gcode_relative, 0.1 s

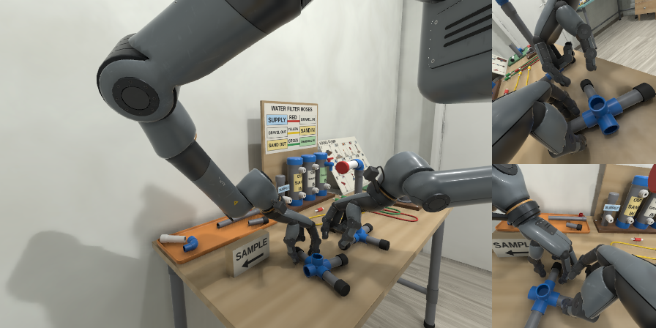R 361 137 74, -23 44 -87, 94 32 -9, 19, tips 17 22 123, 26 71 125, 6 44 74, -13 40 66. L 379 211 20, -15 -9 -98, -47 88 0, 38, tips 16 -21 123, 26 -72 125, 6 -80 125, -13 -40 66. Camera -173 343 351, 99 1 -16, 1 -100 -4

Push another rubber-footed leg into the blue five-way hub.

T1 G91 G1 X0.0 Y0.0 Z0.0 A0.0 B0.0 C0.0 S19.7
T2 G91 G1 X5.6 Y2.5 Z9.6 A0.1 B0.2 C1.4 S36.0
T2 M100 (middle) 0.0 2.8 -0.1
